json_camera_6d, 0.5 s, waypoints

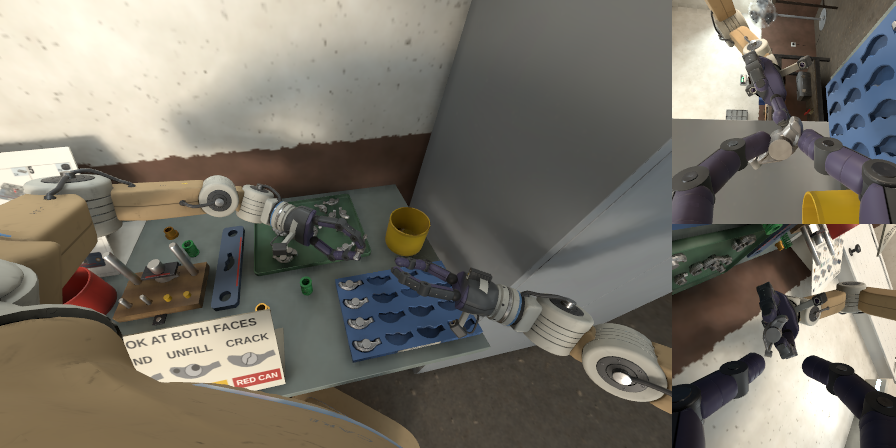R 118 78 434, -91 -31 29, -36 22 -90, 27, tips 0 -22 146, 0 21 146. L 38 49 469, 90 39 -20, -15 71 69, 18, tips 0 18 146, 0 -16 146. Base. Head 25 47. Camera 1345, 0 -68 -73
{"right": {"position": [0.118, 0.078, 0.434], "rotation": [-0.215, 0.924, 0.315, -0.362, 0.224, -0.905], "gripper": 0.027, "thumb": [0.000, -0.022, 0.146], "index": [0.000, 0.021, 0.146]}, "left": {"position": [0.038, 0.049, 0.469], "rotation": [-0.410, 0.587, -0.698, -0.154, 0.710, 0.687], "gripper": 0.018, "thumb": [0.000, 0.018, 0.146], "index": [0.000, -0.016, 0.146]}, "base": [0.000, 0.000, 0.000], "head": [0.431, 0.820]}

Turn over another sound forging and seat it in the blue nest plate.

{"right": {"position": [0.114, 0.075, 0.435], "rotation": [-0.216, 0.925, 0.312, -0.363, 0.221, -0.905], "gripper": 0.027, "thumb": [0.000, -0.023, 0.145], "index": [0.000, 0.022, 0.146]}, "left": {"position": [0.062, 0.061, 0.449], "rotation": [-0.416, 0.605, -0.679, -0.032, 0.737, 0.675], "gripper": 0.003, "thumb": [0.000, 0.007, 0.142], "index": [0.000, -0.001, 0.140]}, "base": [0.000, 0.000, 0.000], "head": [0.428, 0.819]}
